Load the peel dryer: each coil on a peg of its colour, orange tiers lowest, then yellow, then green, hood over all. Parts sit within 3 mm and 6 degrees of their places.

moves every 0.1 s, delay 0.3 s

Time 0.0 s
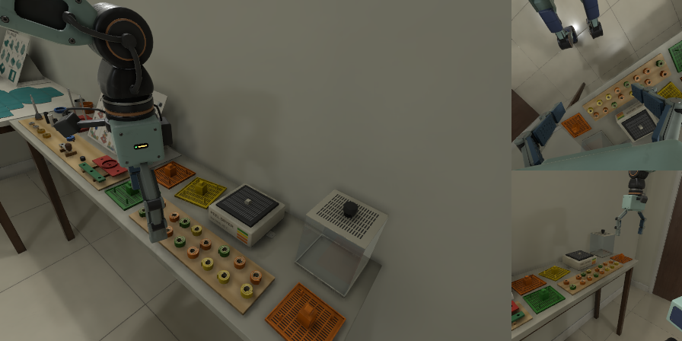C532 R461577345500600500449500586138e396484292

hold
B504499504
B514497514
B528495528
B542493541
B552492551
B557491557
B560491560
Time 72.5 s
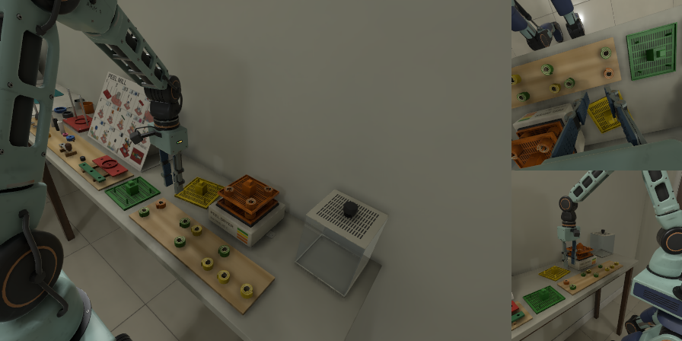C532 R448617420500600500422501562038e434493353

R495508501
hold
R500500500
hold
hold
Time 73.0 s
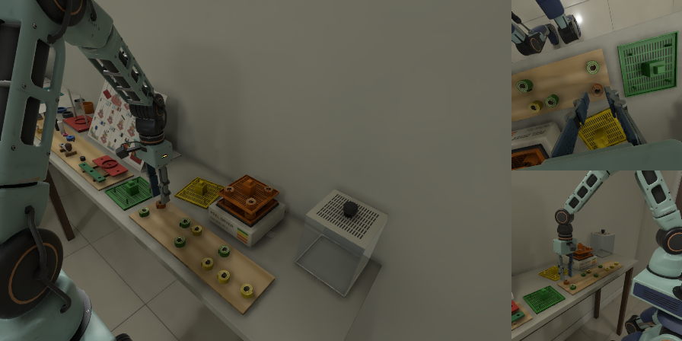C532 R438628421500600500422500562038e431497359

R500504500
R500509500
R500512500
R500511500
R500508500
R500504500
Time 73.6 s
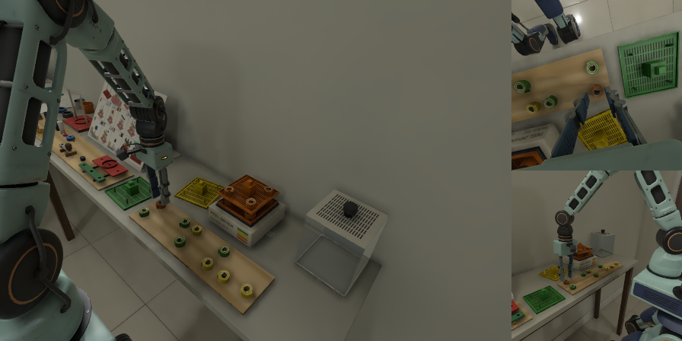C532 R438630421500600500422500562038e431498360

hold
hold
R500500500501500500490
hold
R500500500500500500500
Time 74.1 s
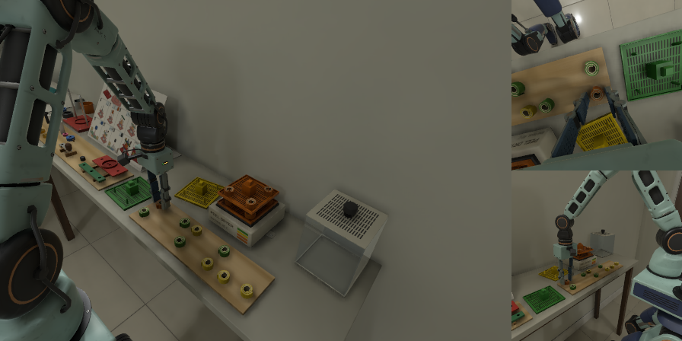C532 R438634421500600500422500562038e431500363

hold
R500500500500500500497
R500500500500500500497
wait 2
R501492500
R505482501
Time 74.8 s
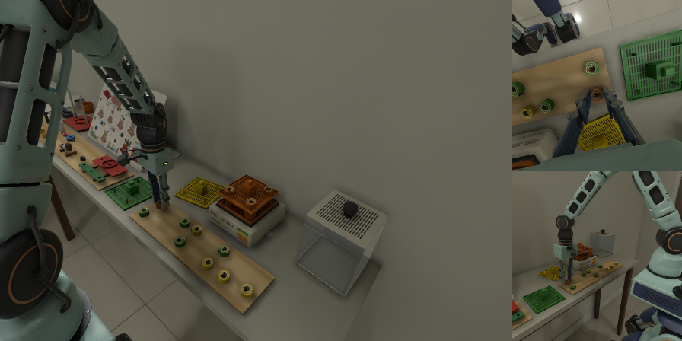C532 R438634421500600500422500562030e431499362

R518472502
R531468503
R541467505
R546469505
R548472505
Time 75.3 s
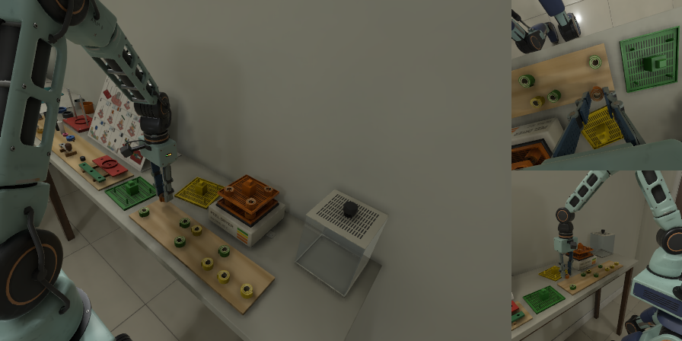C532 R443625422500600501422500562030e432497359

R550473506
R551476506e513504502
R552479505
R552481505
R554483506
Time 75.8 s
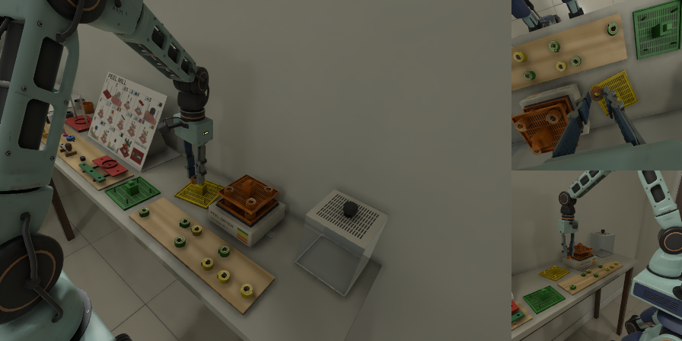C532 R469609425500600501422499562030e440495354

R553488506
R548494505
R536501503
R522507502
R509506501
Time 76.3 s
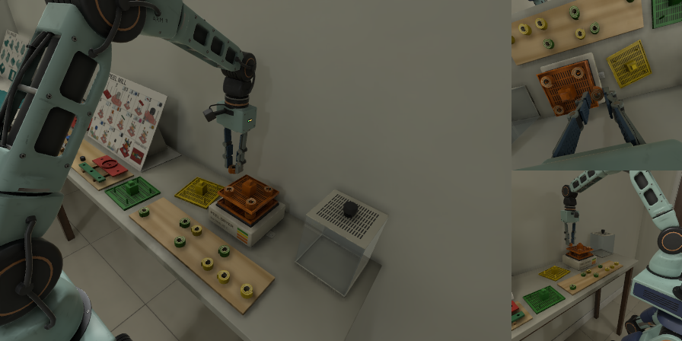C532 R499600428499600500422499562030e453502359

hold
hold
hold
hold
R500505500
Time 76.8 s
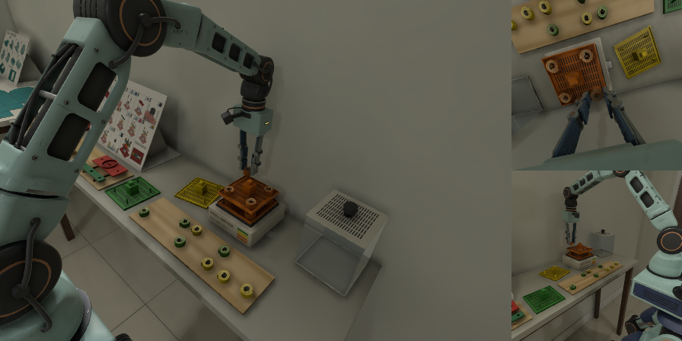C532 R505602429500600500422499562030e457505361

R500510500500500499500
R500513500
R500514500
R500512500
R500509499
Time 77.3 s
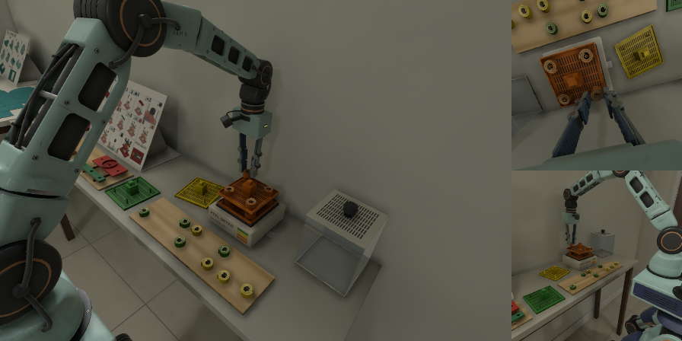C532 R505605429501600500422500562030e456505362

R500504500
hold
hold
hold
R500500500500500500508
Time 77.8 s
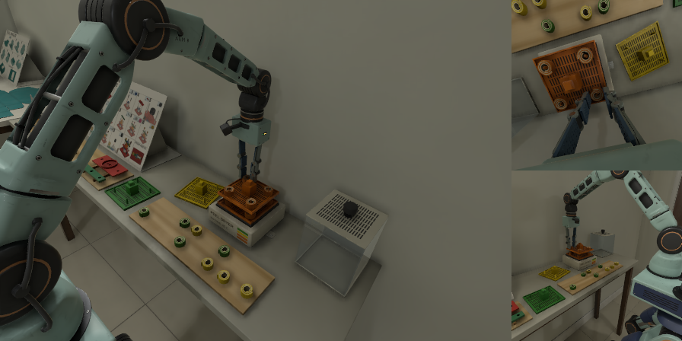C532 R505609429501600500422500562030e457506363

hold
hold
hold
R500496500
R500489500
R496484504500498500500
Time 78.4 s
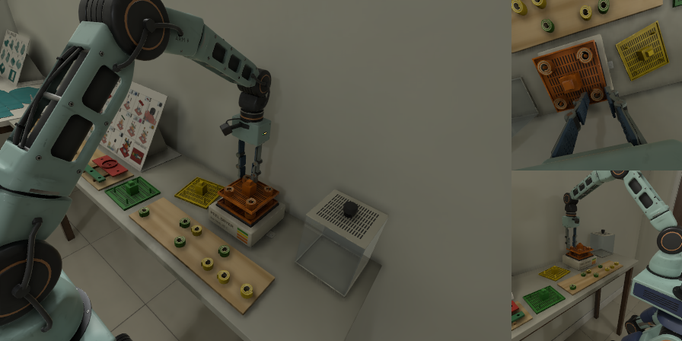C532 R505609429501600500422500562038e457506363

R489483511500496500500
R478489517500495500506
R468498522500495500500
R462508523500495500500
R460516522500495500500
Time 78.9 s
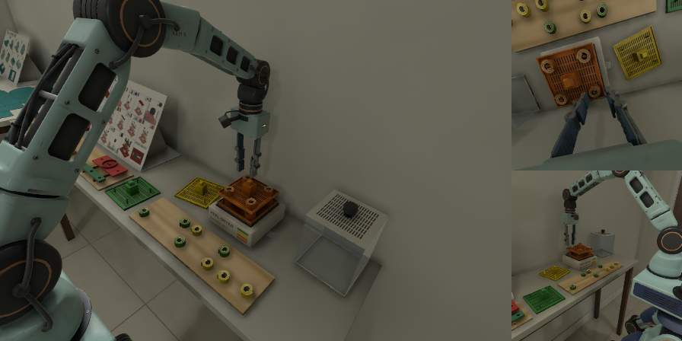C532 R503604431501600501420500560038e456505362

R460521517500495500500
R459525514500494501500
R462526509500494501500
R465529506500495500500
R472525504500496500500
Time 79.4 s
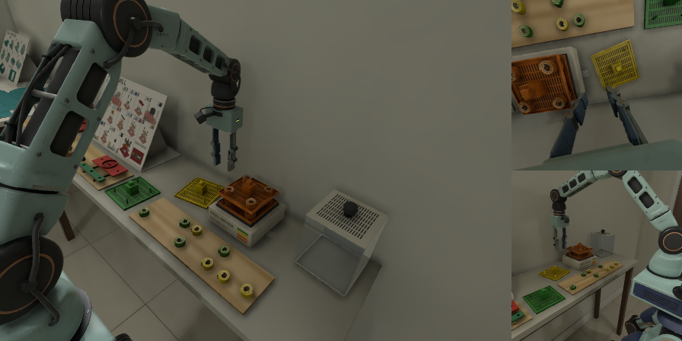C532 R483608442501600501415500552044e449507367

R482518502500496500500
R492511500500497501500
hold
R500501500
R500500500501500500500
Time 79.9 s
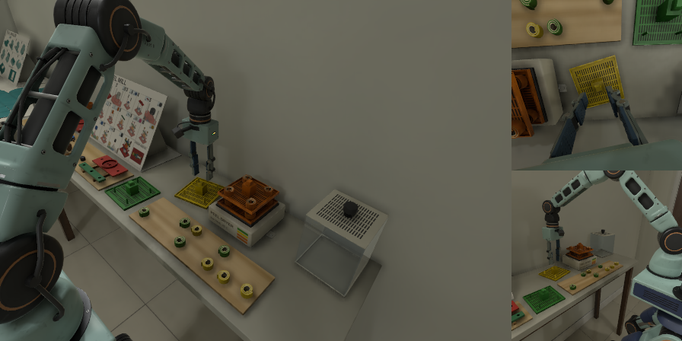C532 R466622445500600500410500544044e443510372

hold
hold
R500509500
R500518500
R500524500
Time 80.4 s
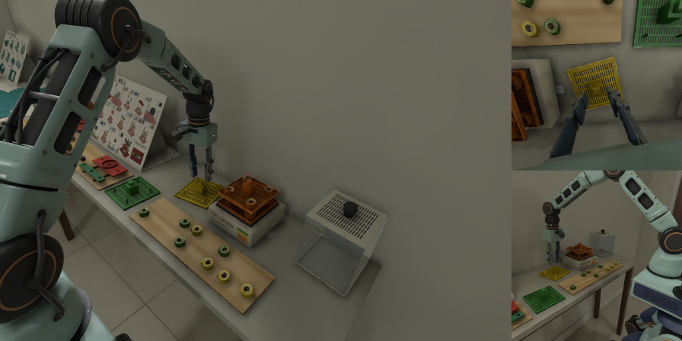C532 R466623445500600501410499543044e444510372

R500522501
R500516500
R500509500
R500504500
hold
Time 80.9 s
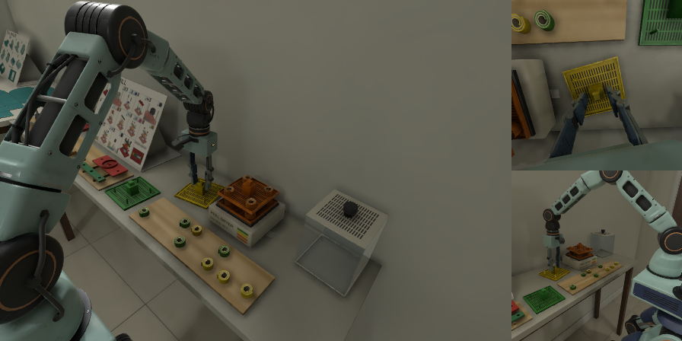C532 R466632445499600500410499543044e445513375

hold
R500499500500500500479
hold
hold
hold
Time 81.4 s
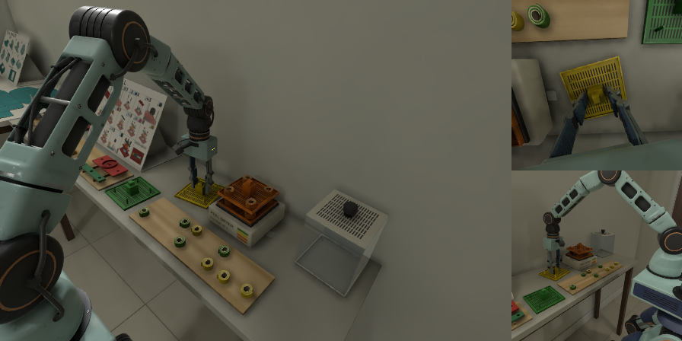C532 R466634445499600501410499543044e445514376

hold
hold
R500500500501500500492
hold
hold
